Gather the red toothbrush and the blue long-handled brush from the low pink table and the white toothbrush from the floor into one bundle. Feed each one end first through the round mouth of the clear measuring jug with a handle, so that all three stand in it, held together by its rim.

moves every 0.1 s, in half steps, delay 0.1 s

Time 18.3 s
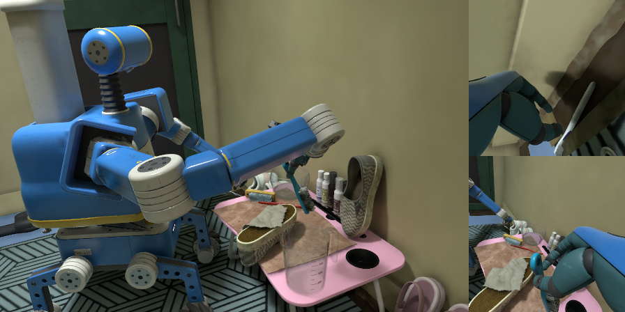C521 R525591455460587530548492587004t516534623i516561624m507545563e459566393 L486713691470587540421500439012t515472624i515434625m506456574e423614640

R494510448510500512500e495514495
R496506477
hold
hold
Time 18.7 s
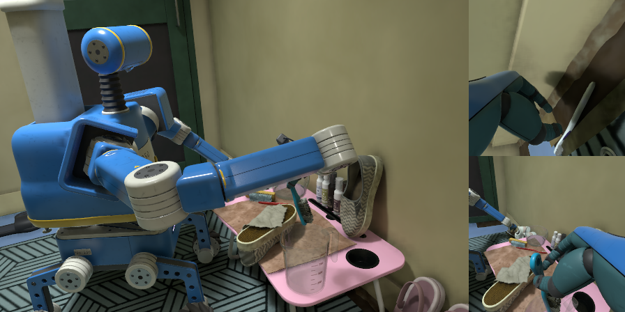C521 R524592446454581536549490586004t516534623i516561624m507545563e457568391 L486713691470587540421500439012t515472624i515434625m506456574e423614639

R500500500
hold
hold
R500516500502500502500
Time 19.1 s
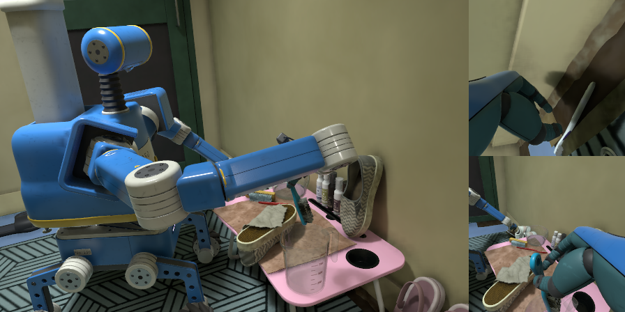C521 R524592446454581535549490587004t516534623i516561624m507545563e458568391 L486713691470587540421500439012t515472624i515434625m506456574e423613639

R504532499503500507500
R507556497505500509500t501512496i501488496
R509574497505498509500
R508588499505498507500
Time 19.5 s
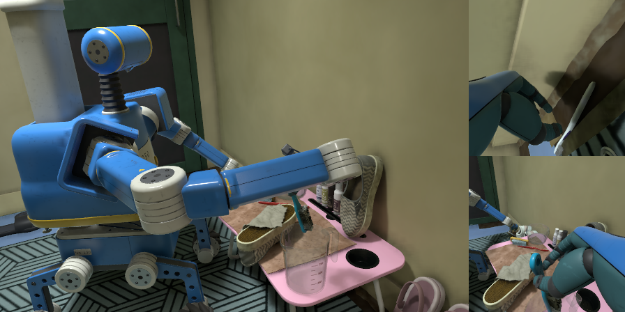C521 R525599446450578537549490586004t516534623i516561624m507545563e459571392 L486713691470587540421500439012t515472624i515434625m506456574e423613639

R506590499e509534507
R505588497
R504586499
R506582501
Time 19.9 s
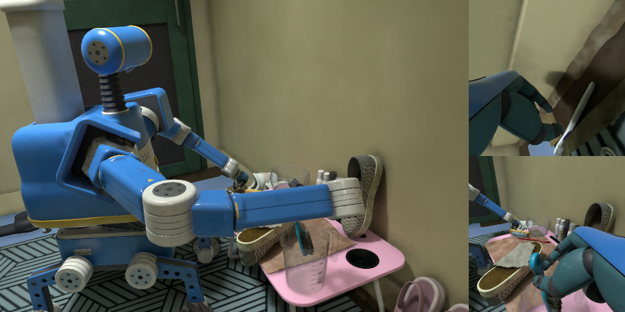C521 R526615445448577538549490587004t516534623i516561624m507545563e461579393 L486713691470587540421500439012t515472624i515434625m506456574e423614640

R504570501
R504554499
R502542498
R502528500
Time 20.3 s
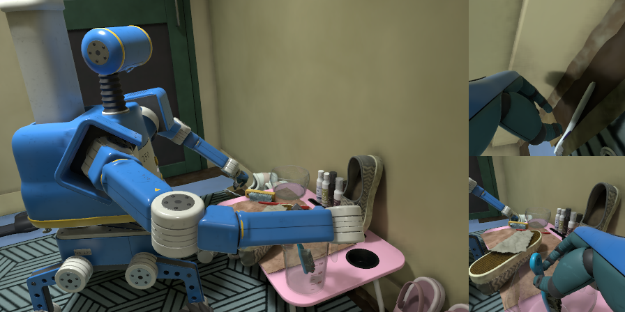C521 R527630446448576538549490587004t516534623i516561624m507545563e463586395 L486713691470587540421500439012t515472624i515434625m506456574e423614640

R500518500
R500508500
hold
hold
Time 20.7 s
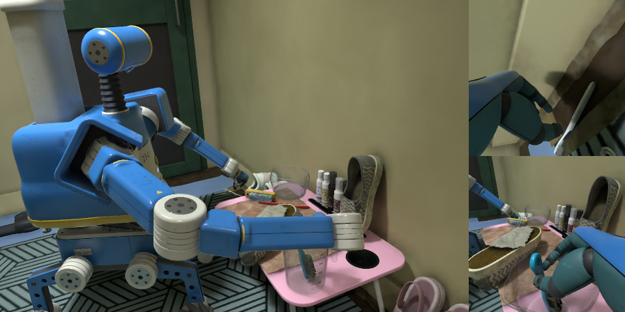C521 R528633446448577538549490587004t516534623i516561624m507545563e463588396 L486713691470587540421500439012t515472624i515434625m506456574e423614640

Rt500509497i501491497
Rt500503499i500497499
Rt500499500i500501500
R498502500t500497500i500503500
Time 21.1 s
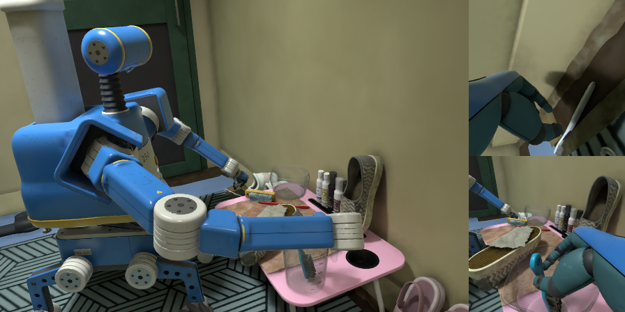C521 R528633446448577538549490587005t515534623i515562624m507545563e463588396 L486713691470587540421500439012t515472624i515434625m506456574e423614640

Rt500495500i500505500
Rt500488501i500510501m500500502
Rt500490501i500507501m500500506
Ri500505501
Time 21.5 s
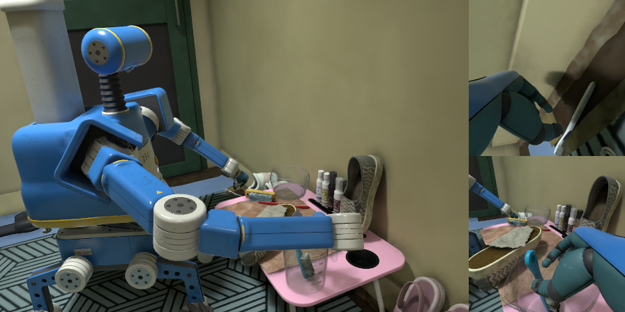C521 R527633446448577538549490587017t515525624i515570625m507544564e463588396 L486713691470587540421500439012t515472624i515434625m506456574e423614640

Rt500497500m500500506
Rm500500505
R500500500m500499505
R502494498
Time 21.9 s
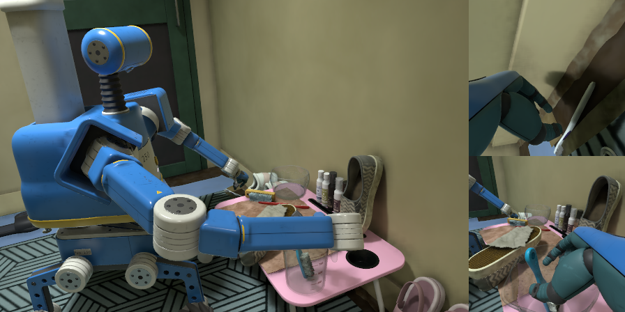C521 R527633446448577538549490587023t515521624i515573626m507544572e463588396 L486713691470587540421500439012t515472624i515434625m506456574e423614640

R505486495
R512470490e511480506
R518454489
R519440505495498493500
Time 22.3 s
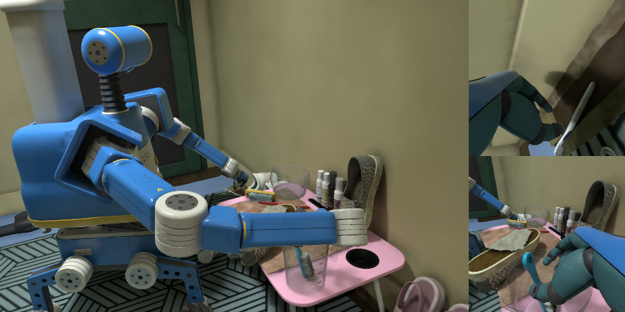C521 R529629444448577538549490587023t515521624i515573626m507543574e464587397 L486713691470587540421500439012t515472624i515434625m506456574e423614640

R517438533490496486500
R511452573487494482500
R508472603487494482500e516474513
R510494619489494482500e528486525
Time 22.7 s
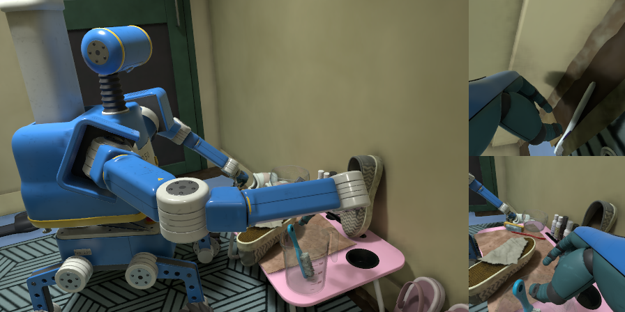C521 R533619451454582532546492588023t515521624i515573626m507543574e466580398 L486713691470587540421500439012t515472624i515434625m506456574e423614640

R511504621489494482500e535492534
R511518621491492482500e538496540
R510522619491494480500
R508528619489494480500
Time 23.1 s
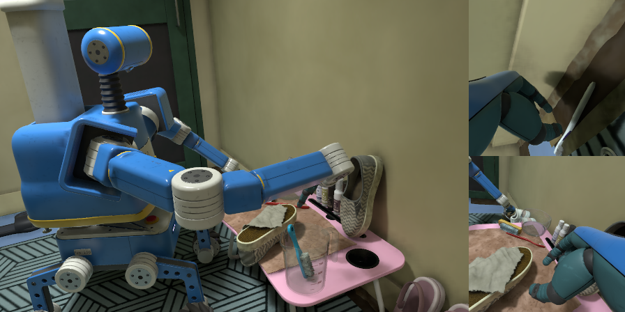C521 R535619475463590523541494591023t515521624i515573626m507543574e473578404 L486713691470587540421500439012t515472624i515434625m506456574e423613639

R506528618489494480500
R504532618489494480500
R502532618489494478500e540496565
R504534616491494480500e537494571
